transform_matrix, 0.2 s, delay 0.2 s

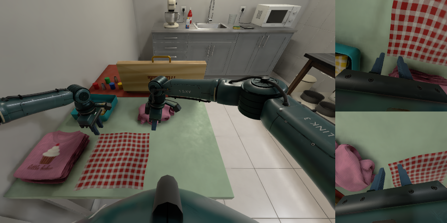R 513 62 889, -1 15 -99, -100 1 1, 34. L 514 334 853, 0 0 -100, -100 2 0, 35. Base. Head 0 43. Camera 112 0 1346, 73 0 -68, 0 -100 0
right matrix: -0.008 -1.000 -0.007 0.513 -0.988 0.006 0.153 0.062 -0.153 0.008 -0.988 0.889; gripper: 0.034
left matrix: -0.022 -1.000 0.000 0.514 -1.000 0.022 0.000 0.334 0.000 0.000 -1.000 0.853; gripper: 0.035
base: 0.000 0.000 0.000
head: -0.001 0.752

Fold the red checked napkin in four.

right matrix: -0.008 -1.000 -0.009 0.515 -0.987 0.007 0.160 0.089 -0.160 0.010 -0.987 0.864
left matrix: -0.021 -1.000 0.003 0.512 -1.000 0.021 0.000 0.333 0.000 -0.003 -1.000 0.827
